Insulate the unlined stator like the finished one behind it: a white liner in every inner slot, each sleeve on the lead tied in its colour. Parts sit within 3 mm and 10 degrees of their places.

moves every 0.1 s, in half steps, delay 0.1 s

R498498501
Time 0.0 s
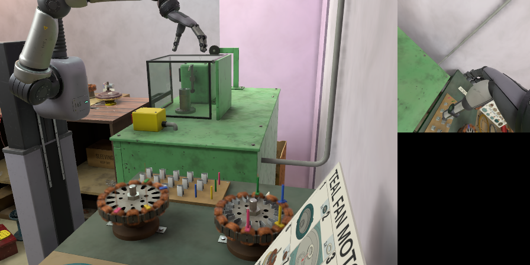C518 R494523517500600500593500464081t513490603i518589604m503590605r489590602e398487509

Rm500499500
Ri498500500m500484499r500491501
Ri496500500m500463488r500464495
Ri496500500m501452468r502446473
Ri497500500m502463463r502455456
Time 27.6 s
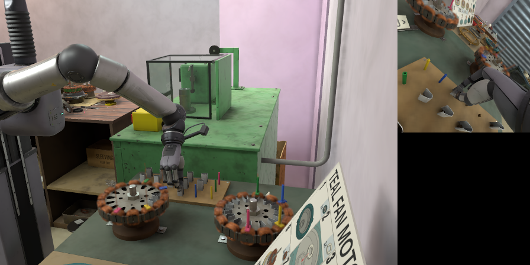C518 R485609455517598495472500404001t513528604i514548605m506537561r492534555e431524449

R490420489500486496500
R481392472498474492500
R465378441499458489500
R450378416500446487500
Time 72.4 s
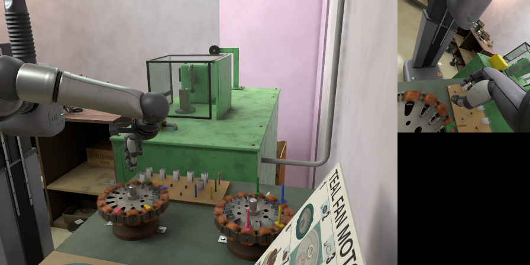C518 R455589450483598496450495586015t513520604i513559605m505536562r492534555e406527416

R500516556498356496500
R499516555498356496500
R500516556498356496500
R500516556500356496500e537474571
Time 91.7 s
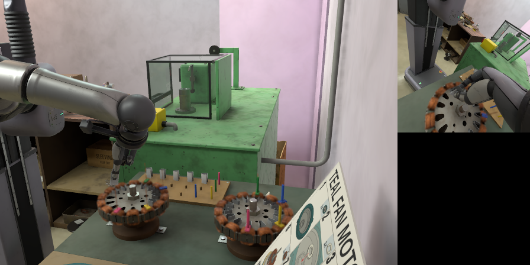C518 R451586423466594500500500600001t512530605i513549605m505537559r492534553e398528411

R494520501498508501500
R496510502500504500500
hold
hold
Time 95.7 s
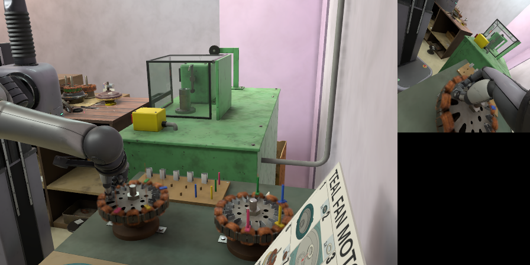C518 R448595423484598513509489599002t513529605i513550606m505537559r492535552e386537404

R500480500500496500500t500490500i499508500m500500502r500499501
R502458504497490499500t500491500r500499502
R507428519497466499500t500495500
R518412536497440499500t500499500i500501500m500500502r500500502
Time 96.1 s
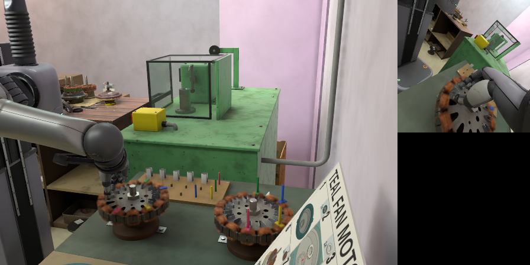C518 R448591422484598512505489599015t512520605i512558606m505537561r492534554e387535405

R534418561497412499500
R547440586496392500500
R554468600495380498500
R554490605495374498500
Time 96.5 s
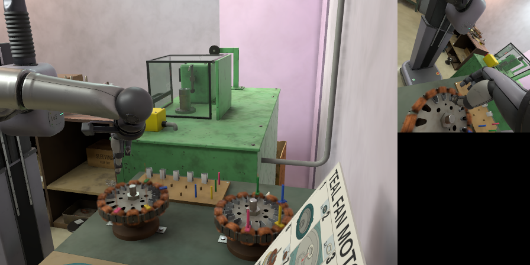C518 R454579432481598500455491589016t512520605i512559606m506537562r492534555e406527416

R552506601496372497500
R549514599498370496500
R547520595500370496500
R546522593500370496500e557470619
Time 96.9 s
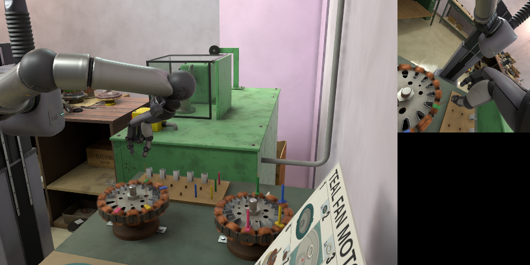C518 R464580449489598486406494533016t512520605i512559606m506537562r492534555e424525435

R546526593500370496500e541452627
R547528591501370493500e526446624
R546538589502374495500e516466600
R543548584503378496500
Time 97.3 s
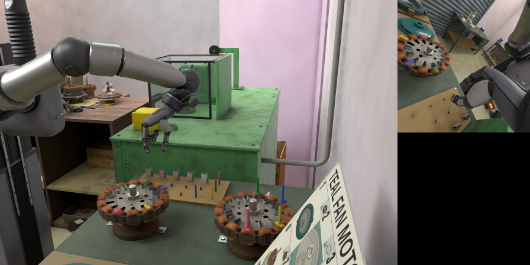C518 R473585465505598483409497458016t512520605i512559606m506537562r492534555e430518455

R539560572503392496500
R531568560504406498500
R521568541504428498500
R511564526504446498500
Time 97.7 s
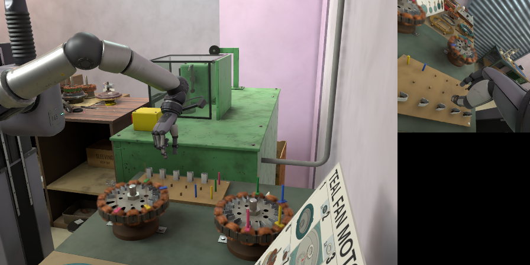C518 R479594475514598490447499416016t512520605i512559606m506537562r492534555e431519462

R504552512502466499500
R501538506502480499500
R499522503
R498510501
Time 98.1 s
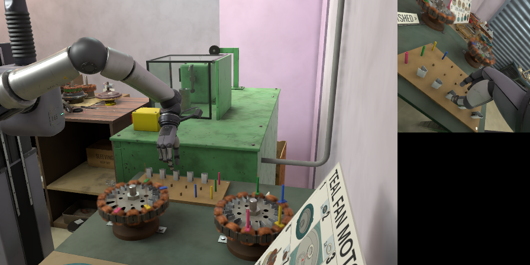C518 R481604479516599495471500404016t512520605i512559606m506537562r492534555e433522463

hold
hold
hold
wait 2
R498510501t500506500i501493500
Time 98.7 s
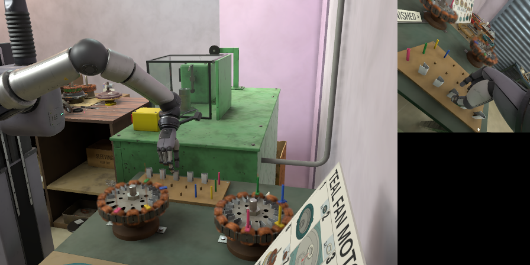C518 R481605479516599495471500404016t512520605i512559606m506537562r492534555e433522462

R498520501
R499522503t500506500i501492500
R499516503t500505500i500492500
R499508503t500505500i500493500
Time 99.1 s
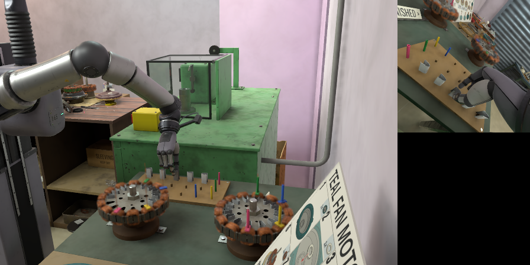C518 R481608479516599495471500404005t513526605i513551606m506537562r492534555e434524463

Rt500505500i501492499
Rt500505500
Rt500503499i501494498m500500499
Rm500500498r500500499
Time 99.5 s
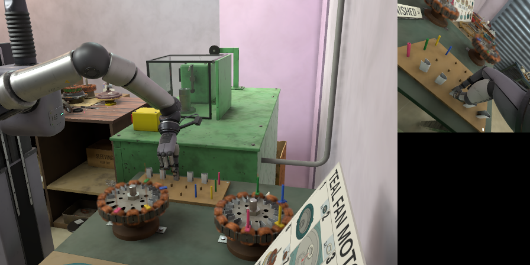C518 R481609479516599495471500404001t513528605i514546606m506537562r492534555e434524463

R500496500r500500498
R500482500499502498500i501496499m500500498
R497460499499508498500
R493430490499524498500
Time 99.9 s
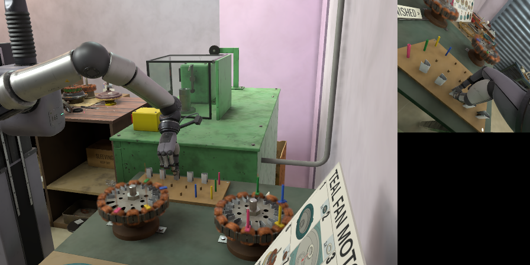C518 R481606479517598495470500405002t512527605i514546606m506537560r492534553e433523463

R485406476499546498500
R477398451498570496500
R468402429495588496500
R460418413495602494500
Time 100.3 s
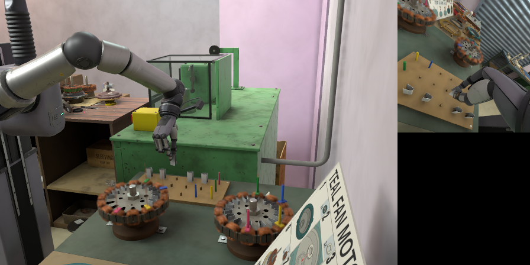C518 R478592474516598490445500417002t512527605i514546606m506537560r492534553e431518460

R458430405493608495500
R457442403492612497500t502504499i500497499m500500499r500500499
R459448402493614499500
R459452402491616500500
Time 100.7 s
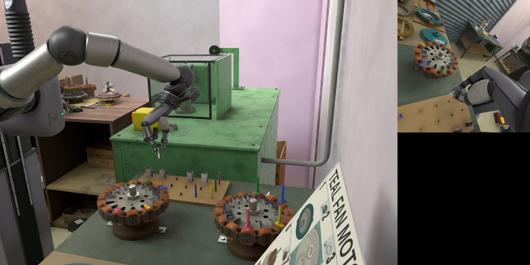C518 R470579455506597477403500475002t513527605i514546606m506537559r492534553e425514448

R456456401491616500500
R454464398490616503500
R452474394493614504500
R450494395493608504500
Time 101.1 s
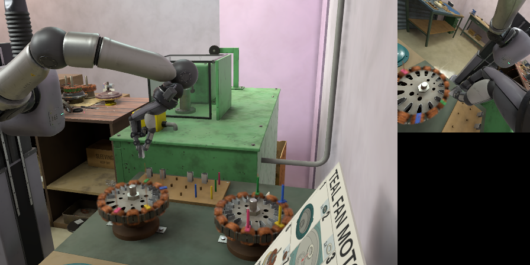C518 R463573439490596473406500535001t514528605i514546606m506537559r492534552e421515439

R449518400494602505500
R452544417494588505500
R459562438496574506500
R469568462497554504500
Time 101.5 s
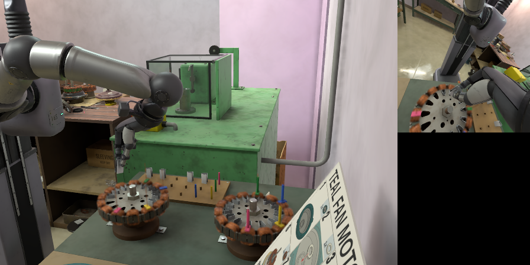C518 R454579421472595482445500584001t514528605i514546606m506537559r492534552e411520424

R478566480497540504500
R486550491498524501500
R492536497t499504499e492520484
R496518500499504498500e494514488
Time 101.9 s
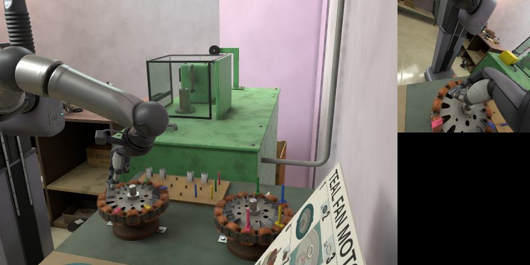C518 R451589419468594487462500592001t514528605i514546606m506537559r492534552e409524419

R496510502
hold
hold
hold
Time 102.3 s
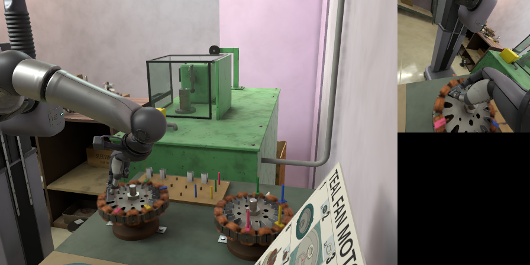C518 R450590418469594487462500593001t513528605i514546606m506537559r492534552e408525418

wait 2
R499500498502506504500
R501504497505510506500
R501506497504510507500
R503508501501504506500
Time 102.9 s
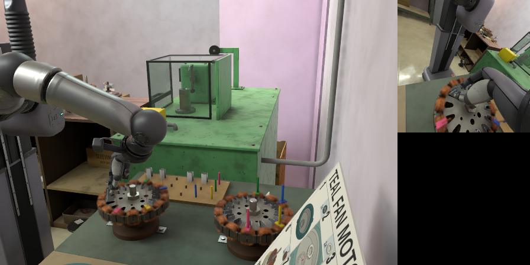C518 R450591418466593491466497594001t513528605i514546606m506537559r492534552e409527418

hold
R502502504500500500500
R499500503504500491500
R494500501507500483500e467506472
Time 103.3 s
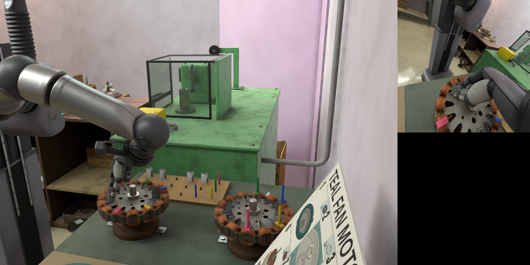C518 R451592418464593490466497594001t513528605i514546606m506537559r492534552e411528419

R490500498510500477500
R487498497510500475500
R490498498509500478500
R491498500505500484500
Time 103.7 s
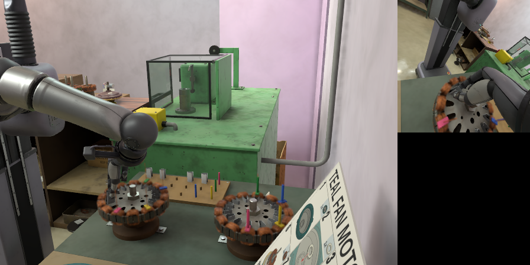C518 R450592418478598496466496594001t513528605i514546606m506537559r492534552e402528413

R496500500504500491500
hold
hold
R499498503
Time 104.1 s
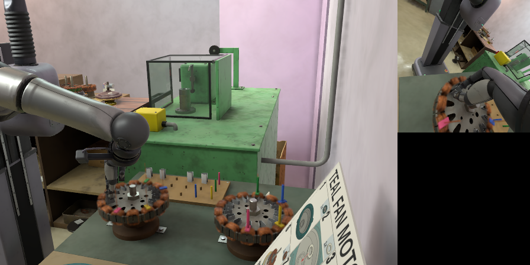C518 R449592417482598498466496594001t513528605i514546606m506537559r492534552e400528412

hold
hold
R498502501
R498508501
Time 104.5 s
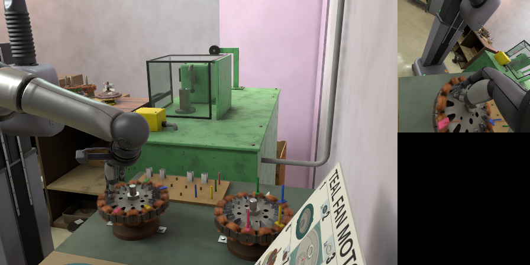C518 R449592418482598498466495594001t513528605i514546606m506537559r492534552e400528412

R498512501
R498514501
R499512503
hold
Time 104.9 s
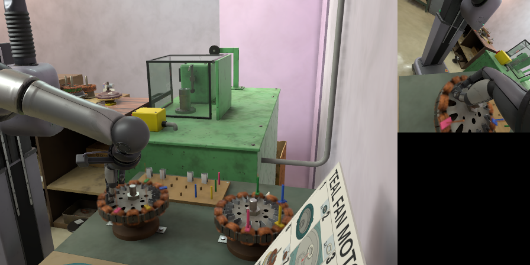C518 R449595417482598498466495594001t512528605i514546606m506537559r492534552e400529412

hold
hold
Rt501503499
R498500501t500501500i500499500
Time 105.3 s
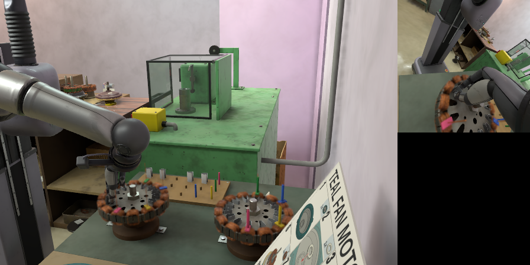C518 R449595418482598498466495594001t513528605i514546606m506537559r492534552e400529412

Rt500499500i500501500
Rt500498500i500502500
Rt500497500i500503500
Rt500496500i499507500
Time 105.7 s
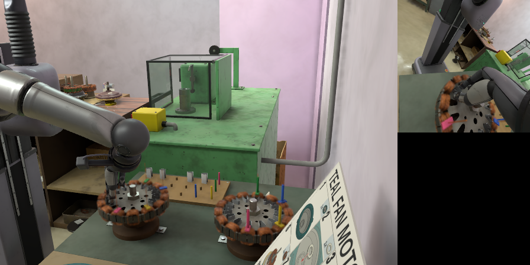C518 R449595418482598498466495594003t512526605i514547606m506537559r492534552e400529412

Rt500491500i499515499m500500501r500500501
R499496503t500494500i499517498m500500502r500500502
R499478503499498498500t500497500i499510498m500500503
R500456509499490498500i499509499r500500502
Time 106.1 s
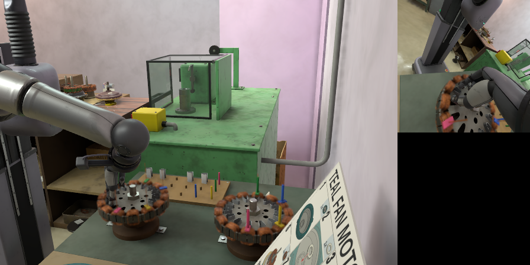C518 R449595417482598498466496594015t512519605i513556604m506537561r492534554e400529412

R507426526499468498500i499506500
R513410547498442501500i500501500
R523422580498414501500i500498501
R531450608497396499500
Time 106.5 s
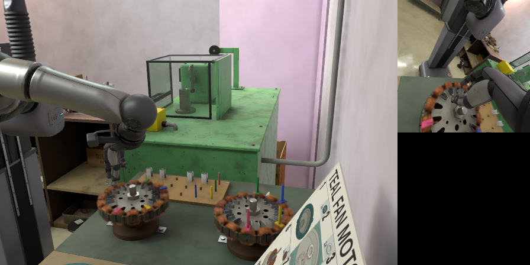C518 R451583422484599494446496584017t512520605i512562605m506537562r492534555e402525414

R535484621499382498500i500497500
R535506624499376498500
R535522619499374498500
R532528619499372498500
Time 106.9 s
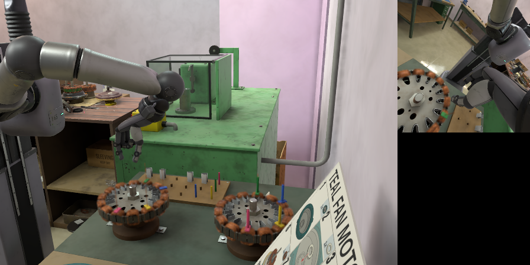C518 R458581444494598484402498521015t512520605i513558605m506537562r492534555e417518430

R533532616501372497500e552482592
R533534616501372497500e543478597
R532536614501376497500e535482594
R532540614502380499500
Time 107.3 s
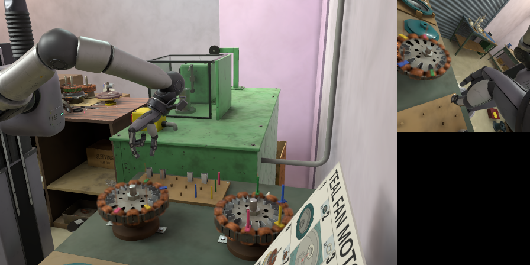C518 R464586461507598484410499456015t512520605i513558605m506537562r492534555e423516442

R529548604502394499500
R525558588502408499500
R520564564502430499500
R512564541502448499500
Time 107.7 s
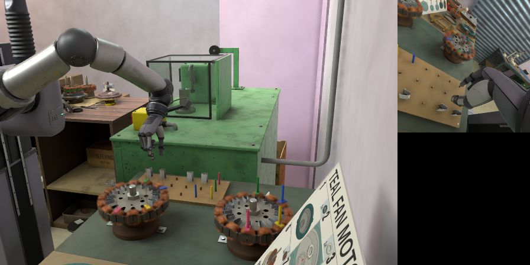C518 R469595478515599491452499412015t512520605i513558605m506537562r492534555e428516456

R505554522502468499500
R500538509502482499500
R499522503
R498510501500496500500
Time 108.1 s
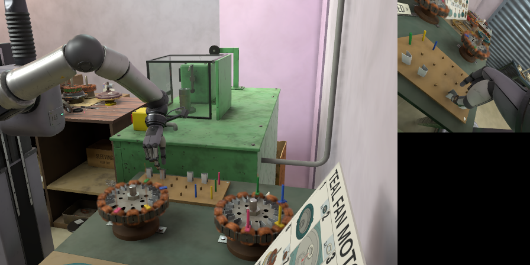C518 R470604482516599495471500404015t512520605i513558605m506537562r492534555e431520459

R500504500
hold
hold
hold
hold
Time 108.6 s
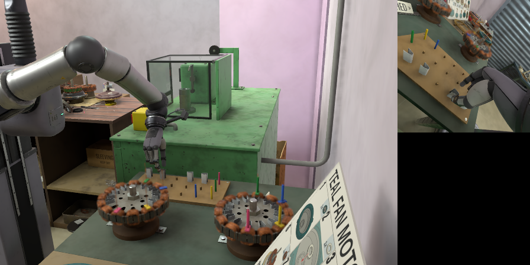C518 R470605482516599495472500404015t512520605i513558605m506537562r492534555e432520459

R498510501499502498500t500506499i500496500
R499520503
R499522503t500506500i500496500
R499518503500502500500i500496500
Rt500503500i500496500
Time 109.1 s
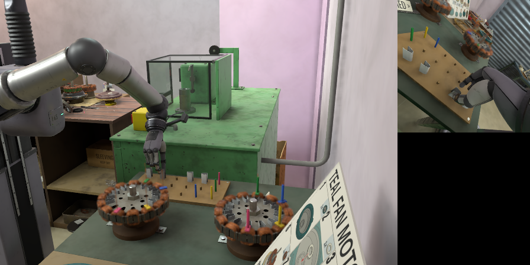C518 R470608482517598495471500404008t513525604i513555605m506537562r492534555e433522460

Rt500504500i500496500
Rt500505500i501495500
Ri501495500
Rt500505500i501495500
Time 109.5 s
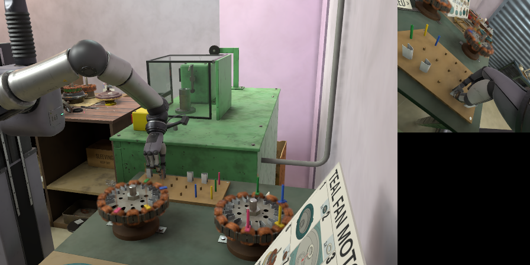C518 R470609482517598495470500405002t513529605i513550605m506537562r492534555e433523460

R498496501t500503499i500498499
R498480501500502500500i500498499m500500499r500500499
R499458498500506500500m500500498r500500498
R497424490499522498500
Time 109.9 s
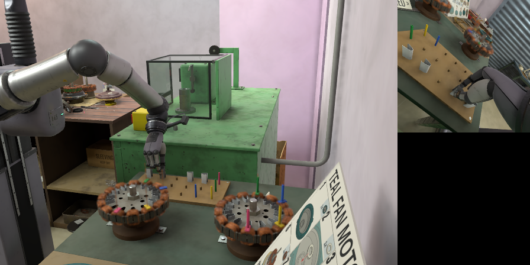C518 R470608482517598495470500405001t512530605i513549605m506537562r492534555e433522460

R493398477498542496500m500500498
R486388451497566495500
R479394425496584493500
R474416401495596494500
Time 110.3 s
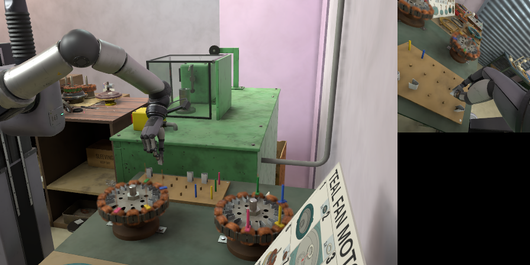C518 R469593478517598491451500413001t512530605i513549605m506537560r492534553e429515457

R473438386493602495500
R471460378492606497500
R472474375490608498500
R471484373490610498500
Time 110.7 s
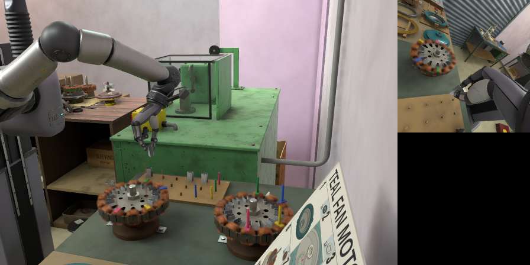C518 R464581457510597478407500462001t512530605i513549605m506537559r492534553e421512443

R470488372488608499500
R469492370489604501500
R470498372490598503500
R470512381493584504500
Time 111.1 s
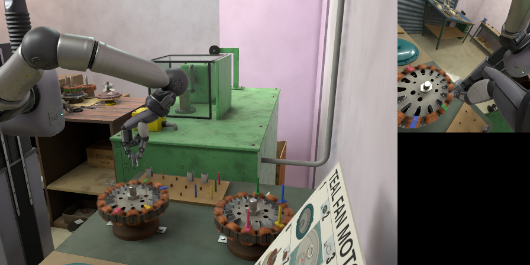C518 R459579434493595471403500525001t512530605i513549605m506537559r492534553e416516431

R474526397493570504500
R477542424495552503500
R483550450496536502500
R488544472498522501500
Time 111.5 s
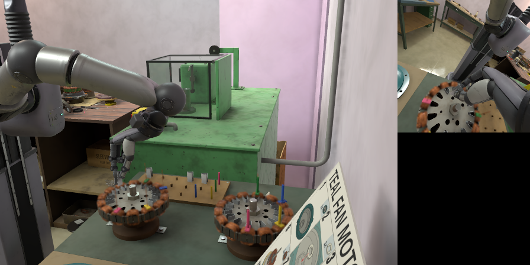C518 R454584417479594474421500562001t512530605i513549605m506537559r492534553e414523425

R492532488
R495520496
hold
R498504501
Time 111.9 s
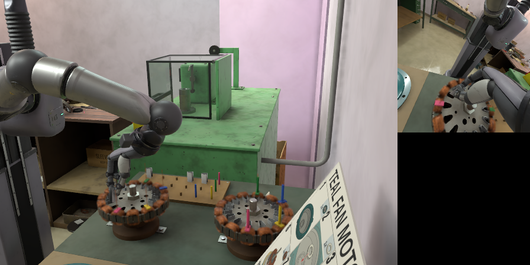C518 R453589414477594475426500567001t512530605i513549605m506537559r492534553e414525423

R499500503
hold
hold
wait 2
R502502499501508506500
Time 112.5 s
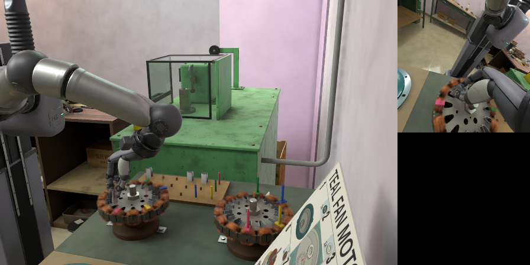C518 R453590414477594475426500567001t512530605i513549605m506537559r492534553e414526423

R503508496502514512500
R504510495502514512500
R504510498500506509500
R502504504
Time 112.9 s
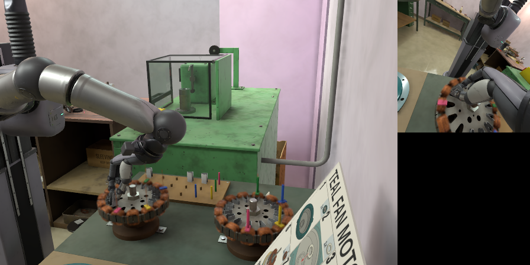C518 R454592413470593478430494572001t512530605i513549605m506537559r492534553e418530425

hold
R499498503505500493500
R495500498513500486500
R493500495519500481500
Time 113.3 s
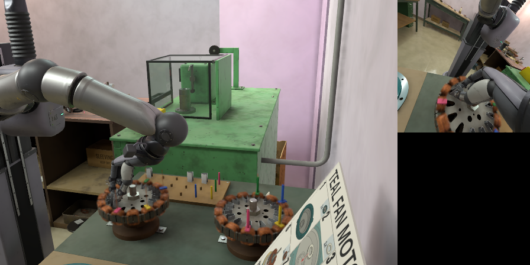C518 R454592414472594480430494571001t512530605i513549605m506537559r492534553e417530424

R490500494519500481500
R493498495517500485500
R495500498512500489500
R497500499508500494500
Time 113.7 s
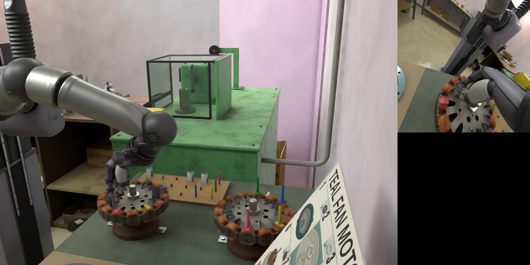C518 R453592413480597489430494571001t512530605i513549605m506537559r492534553e413529421

hold
hold
hold
R497500504
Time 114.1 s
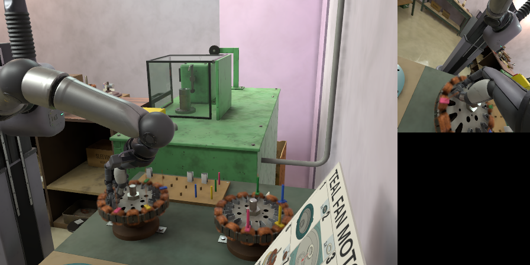C518 R453593413482598492429493570001t512530605i513549605m506537559r492534553e412529419

R496504502
R498510501
R498512501
R499510503
